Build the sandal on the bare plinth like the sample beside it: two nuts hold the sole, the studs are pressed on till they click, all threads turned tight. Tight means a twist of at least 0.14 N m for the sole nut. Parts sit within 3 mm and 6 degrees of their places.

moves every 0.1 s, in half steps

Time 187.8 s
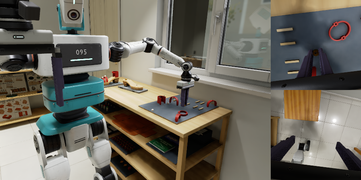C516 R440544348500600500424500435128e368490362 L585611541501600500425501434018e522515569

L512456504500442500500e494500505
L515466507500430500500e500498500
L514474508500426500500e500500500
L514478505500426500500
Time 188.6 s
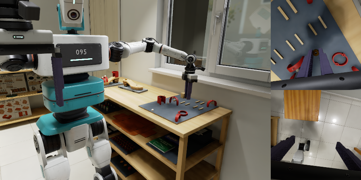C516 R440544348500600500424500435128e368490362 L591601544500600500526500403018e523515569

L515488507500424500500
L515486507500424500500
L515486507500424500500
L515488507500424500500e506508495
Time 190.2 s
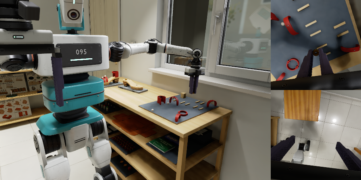C516 R440544348500600500424500435128e368490362 L601593548500600500594500534018e528517564

B499500501
B493500507
B481500519
L498498503 B467499533
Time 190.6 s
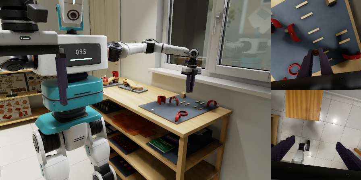C516 R442544352500600500426500432128e369490363 L595593559500600501593500537018e523517570

R498496506 B456498545
R499498504 L496498505 B447497554
R502500501 B441497560
L499500502 B438497563
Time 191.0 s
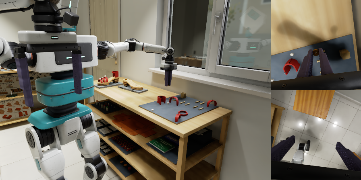C516 R447544375500600500439500421128e372489373 L561593605500600500585500552018e492517601

B438497563
L499498502 B442496559
B448497553
B457498544
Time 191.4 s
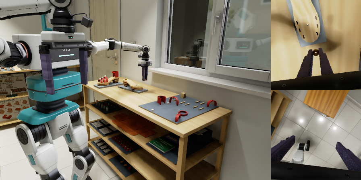C516 R446544399500600500453500412128e374489384 L520593645500600500575500566018e450517630

L502500497502500501500 B468499533
R501502498 L504502495 B481499520
R501502496
R502502494 L505500496
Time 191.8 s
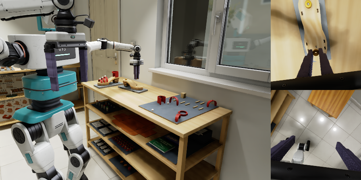C516 R445543405500600500458500409128e374489388 L507593655500600500571500570018e433517639

R502502497 L504500498
hold
hold
hold
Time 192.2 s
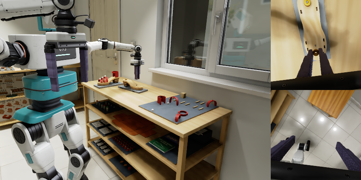C516 R446544405500600500458500409128e374490388 L508593654500600500571500570018e435517638

hold
L496520505
L491538508500498500500
L494544505
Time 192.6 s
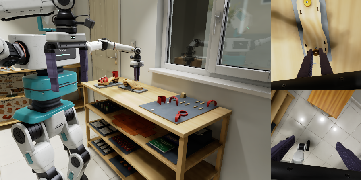C516 R446544405500600500458500409128e374490388 L506598655500600500571500571018e435517638

L499540502
L500532500
L500522500
L500510500
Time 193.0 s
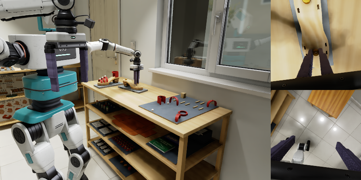C516 R446544405500600500458500409128e374490388 L506604655500600500571500571018e436518638

hold
L500500500
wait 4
L501500498
hold
hold
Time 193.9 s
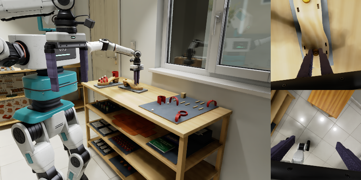C516 R446544405500600500458500409128e374490388 L506605655500600500571500571018e436518638

hold
L502506501
L502512501
L500514500
L500512500500508500500
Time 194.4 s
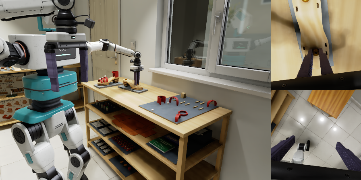C516 R446544405500600500458500409128e374490388 L507607655500600500571500571018e437518638

L500508500500546500500
L499504502500588500500
L499500502500606500500
L499500502500610500500
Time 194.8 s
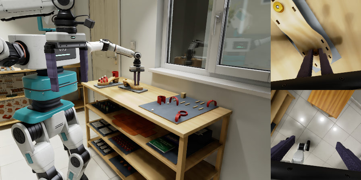C516 R446544405500600500458500409128e374490388 L507607655500600500597500524018e437518637

L499500502501612498500
L499500502500610500500
L500500503500610500500
L500500503500612500500
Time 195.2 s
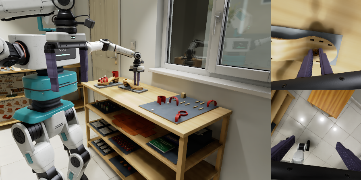C516 R446544405500600500458500409128e374490388 L506608655500600500583500444018e437518637

L500500503500612500500
L502500501501610498500e496506505
L502500501501610498500
L502500501500612500500
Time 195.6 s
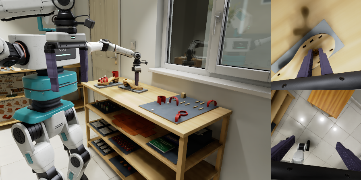C516 R446544405500600500458500409128e374490388 L506608655500600500514500401018e436519638

L502500501500612500500
L502500501500610500500
L500500500500610500500
L500500500500612500500
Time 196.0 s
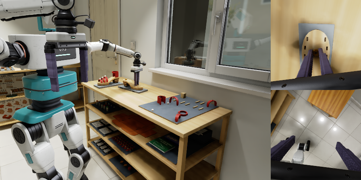C516 R446544405500600500458500409128e374490388 L506608655500600500435500424018e437519638

L500500500500612500500
L500500500500610500500
L500500500500610500500
L500500500500610500500
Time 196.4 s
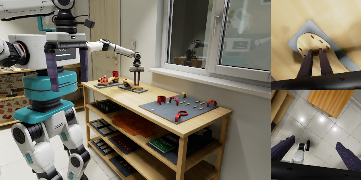C516 R446544405500600500458500409128e374490388 L507608655500600500400500497018e437518638

L500500500500610500500
L498500499500612500500
L498500499502612501500e498506503
L498500499500604500500
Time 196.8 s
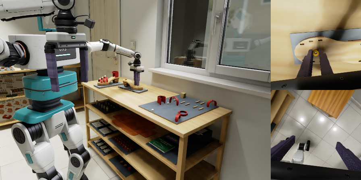C516 R446544405500600500458500409128e374490388 L507608655500600500431500572018e437519638

L498500499500564500500
L498500499500522500500
L498500499500504500500
hold
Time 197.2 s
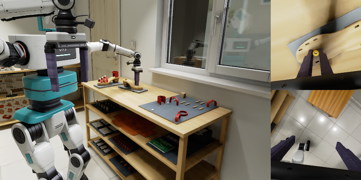C516 R446544405500600500458500409128e374490388 L507608655500600500454500589018e436519638

L498500499500500500510
L498500499500500500508
hold
hold
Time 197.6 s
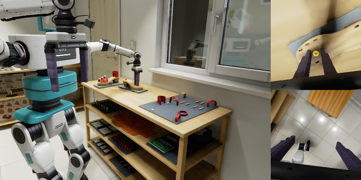C516 R446544405500600500458500409128e374490388 L507608655500600500455500589028e436519638

L500500500500490500500
L500498500500452500500
L500496500500412500500
L499498502500394500500
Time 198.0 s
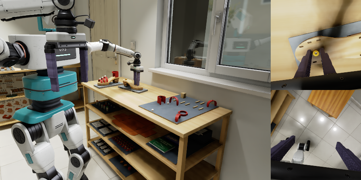C516 R446544405500600500458500409128e374490388 L506607655500600500427500569026e436519638

L502498501500390500500
L502500501500390500500
L500500500500390500500
L501500498498390499500
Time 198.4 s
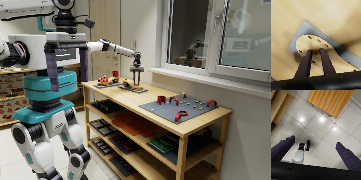C516 R446544405500600500458500409128e374490388 L507607655500600500400500493026e437519638

L498500499498390499500
L500500500501390498500e495502504
L500500500500390500500
L500500500500390500500
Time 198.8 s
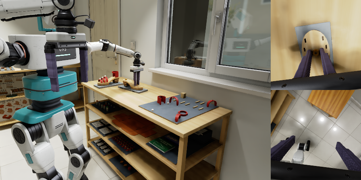C516 R446544405500600500458500409128e374490388 L507607655500600500438500421026e436519638

L500500500500390500500
L500500500500390500500
L500500500500390500500
L500500500500390500500
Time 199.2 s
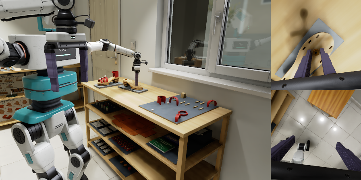C516 R446544405500600500458500409128e374490388 L506607655500600500506500400026e437518638

L500500500501390498500
L500500500501390498500
L500500500500390500500e499504502
L500500500500390500500
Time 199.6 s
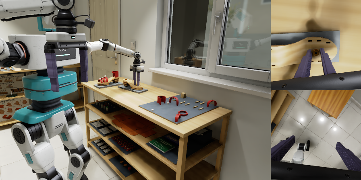C516 R446544405500600500458500409128e374490388 L506607655500600500584500446026e436518638

L500500500500390500500
L499500502500390500500
L500500500500390500500
L500500500500390500500
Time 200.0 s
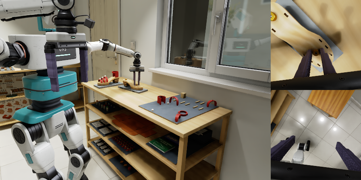C516 R446544405500600500458500409128e374490388 L506607655500600500597500525026e437518638

L500500500500390500500
L500500500500390500500
L500500500500398500474
L500500500500436500500
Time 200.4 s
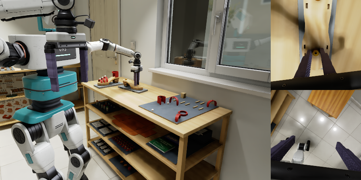C516 R446544405500600500458500409128e374490388 L506607655500600501549500587026e437518637

Le498506503
hold
hold
L500500500500500500500
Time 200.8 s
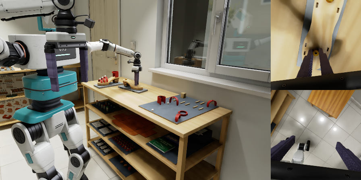C516 R446544405500600500458500409128e374490388 L506607655500600501540500592019e437518638

L500500500500508500500
L500500500500546500500
L500500500500586500500
L500500500500606500500
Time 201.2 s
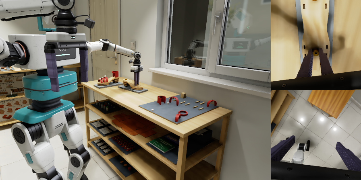C516 R446544405500600500458500409128e374490388 L506607655500600501560500580019e437518638

L500500500500610500500
L500500500500610500500
L500500500500610500500
L500500500500610500500
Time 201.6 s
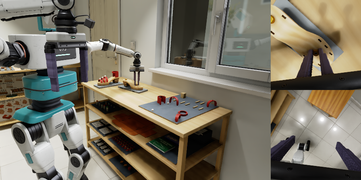C516 R446544405500600500458500409128e374490388 L507607655500600500600500500019e437518638

L498500499500610500500
L498500499500610500500
L498500499500610503500
L498500499502610501500e500508503
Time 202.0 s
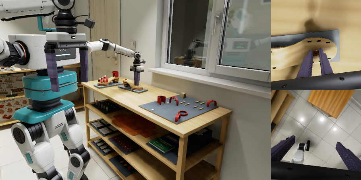C516 R446544405500600500458500409128e374490388 L507607655501600500575500433019e437518638

L498500499500610500500
L498500499502610501500
L497500500502610501500
L497500500499610502500
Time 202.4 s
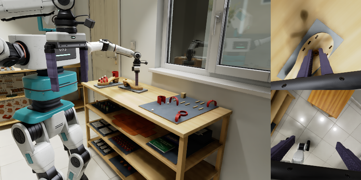C516 R446544405500600500458500409128e374490388 L507607655501600500491500400019e436518638

L497500500500610503500
L499500502502610501500
L499500502502610501500
L499500502500610500500
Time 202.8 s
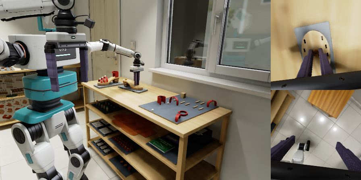C516 R446544405500600500458500409128e374490388 L507607655500600500420500440019e437518638

L499500502500610500500
L499500502502610501500
L499500502502610501500
L499500502502610501500e499506502
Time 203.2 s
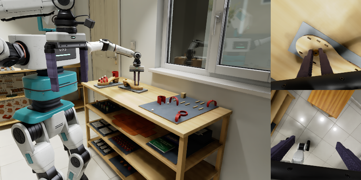C516 R446544405500600500458500409128e374490388 L507607655500600500402500518019e437518638

L499500502502610501500
L500500503502610501500
L500500503502604501500
L502500501502564501500
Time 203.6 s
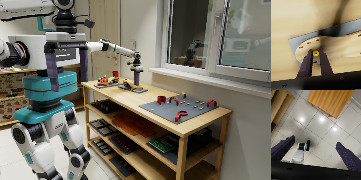C516 R446544405500600500458500409128e374490388 L506607655500600500446500584019e436519638

L502500501500522500500
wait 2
L502500501500500500510
L502500501500500500507
hold
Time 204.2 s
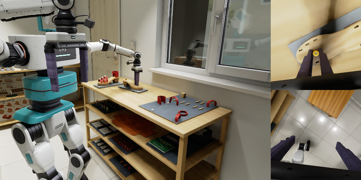C516 R446544405500600500458500409128e374490388 L506607655500600500455500589019e437519638

hold
hold
hold
L500500497500492500500
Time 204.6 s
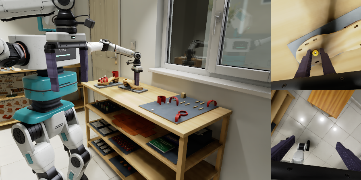C516 R446544405500600500458500409128e374490388 L507607655500600500454500589026e437519638

L500500497500454500500
L500500500500412500500
L500500500500394500500
L500500500500390500500
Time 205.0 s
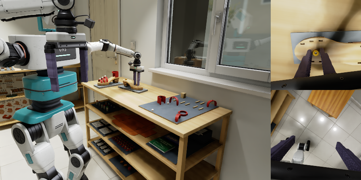C516 R446544405500600500458500409128e374490388 L506607655500600500421500561026e437519638

L500500500500390500500
L499500502500390500500e498504503
L500500500500390500500
L501500498500390500500
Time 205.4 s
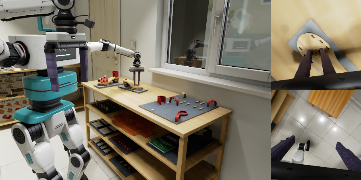C516 R446544405500600500458500409128e374490388 L506607655500600500402500483026e437519638

L500500500500390500500
L500500500501390498500
L500500500501390498500
L500500500500390500500
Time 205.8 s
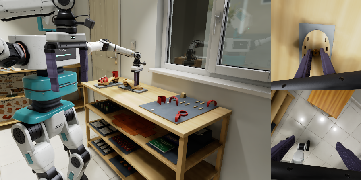C516 R446544405500600500458500409128e374490388 L506607655500600501455501410026e436518638

L500500500500390500500
L500500500500390500500
L500500500500390500500
L500500500500390500500e498504503
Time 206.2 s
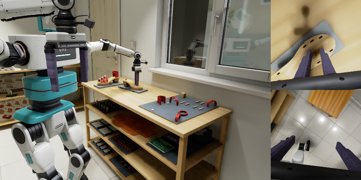C516 R446544405500600500458500409128e374490388 L506607655500600500536500407026e437518637

L500500500501390498500
L503500500501390498500
L500500500500390500500
L500500500500390500500
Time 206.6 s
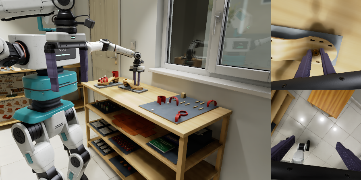C516 R446544405500600500458500409128e374490388 L507607655500600500593500464026e437518638

L500500500500390500500
L500500500500390500500
L500500500500390500500
L500500500500390500500
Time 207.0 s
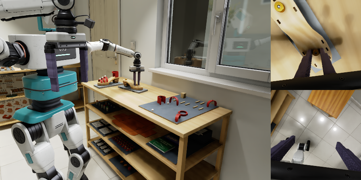C516 R446544405500600500458500409128e374490388 L507607655500600500590500545026e437518637

L500500500500390500500
L500500500500398500474e496504502
L500500500500436500500
L500500500500478500500
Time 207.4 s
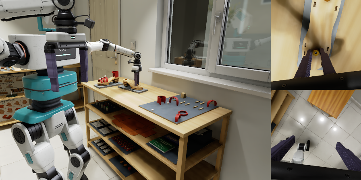C516 R446544405500600500458500409128e374490388 L507607655500600500541500591026e437518638

hold
hold
hold
L500500500500508500500
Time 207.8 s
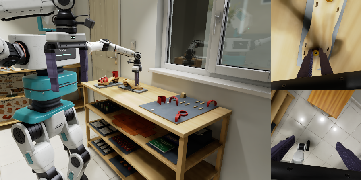C516 R446544405500600500458500409128e374490388 L507607655500600500540500591018e437518637

L500500500500546500500
L500500500500586500500
L500500500500606500500
L500500500500610500500
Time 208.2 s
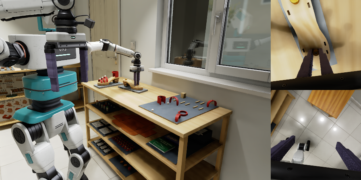C516 R446544405500600500458500409128e374490388 L507607655500600500587500549018e437518637

L500500500500610500500
L500500500500610500500
L500500500500610500500
L500500500500610500500
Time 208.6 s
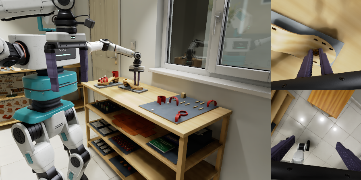C516 R446544405500600500458500409128e374490388 L507607655500600500595500469018e437518638

L500500500500610500500
L500500500500610500500
L500500500500610500500e498508503
L500500500500610500500
